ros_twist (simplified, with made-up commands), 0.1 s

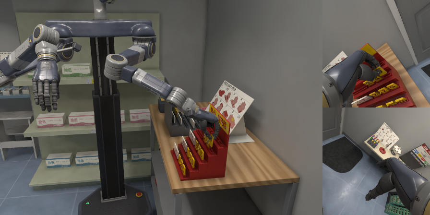R 532 -193 415, 0 0 -100, 100 0 0, 96, tips 15 -12 123, 21 106 124, 4 106 125, -13 107 122, -28 104 102. L 527 412 201, 1 21 -98, -10 -97 -21, 1, tips 15 -42 123, 24 -58 125, 6 -59 125, -10 -42 56, -22 -42 51. Base. Camera 1415 -47 700, -91 24 -35, 25 97 1

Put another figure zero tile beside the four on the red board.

right_twist: {linear: {x: 0.000, y: 0.000, z: 0.000}, angular: {x: 0.00, y: 0.00, z: 0.00}}
right_gripper: {position: 0.096}
right_thumb: {thumb_x: 0.000, thumb_y: 0.000, thumb_z: 0.000}
right_index: {index_x: 0.000, index_y: 0.000, index_z: 0.000}
right_middle: {middle_x: 0.000, middle_y: 0.000, middle_z: 0.000}
right_ring: {ring_x: 0.000, ring_y: 0.000, ring_z: 0.000}
right_little: {little_x: 0.000, little_y: 0.000, little_z: 0.000}
left_twist: {linear: {x: 0.001, y: -0.001, z: -0.026}, angular: {x: 0.00, y: 0.00, z: 0.00}}
left_gripper: {position: 0.000}
left_thumb: {thumb_x: 0.000, thumb_y: 0.000, thumb_z: 0.000}
left_index: {index_x: 0.000, index_y: 0.000, index_z: 0.000}
left_middle: {middle_x: 0.000, middle_y: 0.000, middle_z: 0.000}
left_ring: {ring_x: 0.000, ring_y: 0.000, ring_z: 0.000}
left_little: {little_x: 0.000, little_y: 0.000, little_z: 0.000}
cmd_vel: {linear: {x: 0.000, y: 0.000}, angular: {z: 0.00}}
